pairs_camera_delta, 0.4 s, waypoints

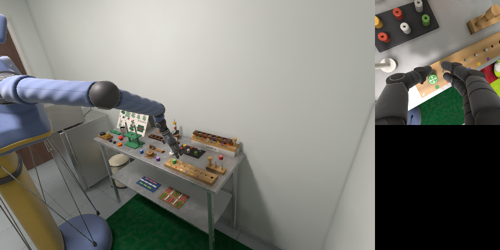R -69 201 1353, 40 82 41, 41 24 -88, 23, tips 0 -24 176, 15 17 176, -15 25 179. Base. Camera 1702, -8 -90 -43

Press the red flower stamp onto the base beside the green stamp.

position x=+158 y=-24 z=+11 rotation rx=+2.3 ry=-0.5 rz=-13.1 grip=+16 thumb thumb_x=+0 thumb_y=-7 thumb_z=+0 index index_x=+0 index_y=+12 index_z=+1 middle middle_x=+0 middle_y=+5 middle_z=-1 | base forward=+0 left=+0 turn_left=+0.0
